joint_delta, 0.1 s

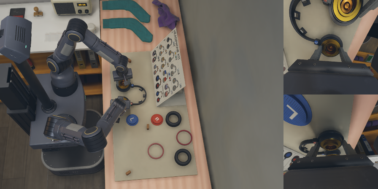R joints 17 43 41 118 -44 26 -30, 401 -9 44, 7 50 -86, -99 14 -1, 76. L joints -40 36 -31 111 -2 42 111, 417 119 57, 0 0 -100, -99 -11 0, 58. Torso joints 460. Base. Camera 441 -787 1706, 4 44 -90, 100 -8 1

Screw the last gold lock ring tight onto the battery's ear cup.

R500500499500500499501492 L476509468500530500594500 B500500500
